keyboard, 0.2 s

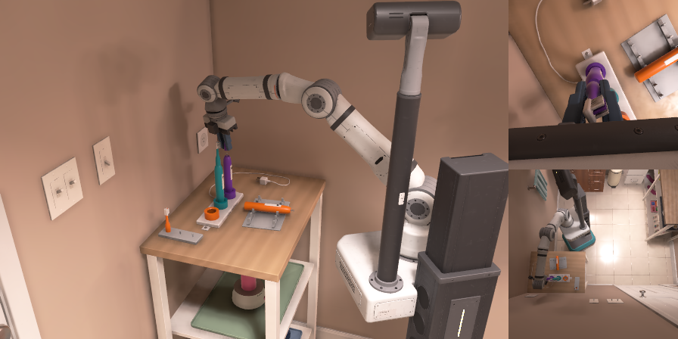R -110 667 1556, 17 97 20, 74 1 -67, 15. Base. Camera 884, -1 44 90, 100 2 0

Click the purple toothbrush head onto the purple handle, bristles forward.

> f5 x15
